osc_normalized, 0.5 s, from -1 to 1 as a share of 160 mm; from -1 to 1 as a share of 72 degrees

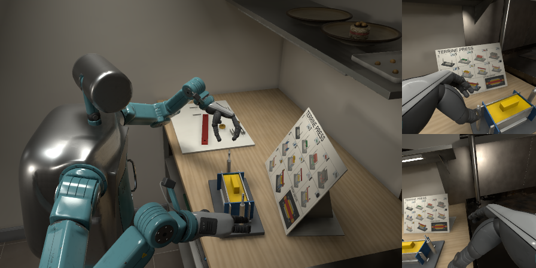R 420 -302 270, 20 74 -64, 97 -26 0, 96, tips 15 -12 123, 24 105 124, 6 106 125. L 489 200 207, 5 -59 -80, -100 -7 -1, 40, tips 15 -19 125, 24 -74 125, 6 -74 125. Base. Camera 343 -970 893, 4 87 -50, 100 -5 0

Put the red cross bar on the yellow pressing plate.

[0.000, 0.000, 0.000, 0.000, 0.000, 0.000, -1.00, 0.000, 0.000, 0.000, 0.000, 0.000, 0.000, 0.000, 0.000, 0.000, -0.095, 0.752, -0.046, 0.141, 0.010, -0.030, 0.16, 0.000, 0.000, 0.000, 0.000, 0.000, 0.000, 0.000, 0.000, 0.000, 0.000, 0.000, 0.000]
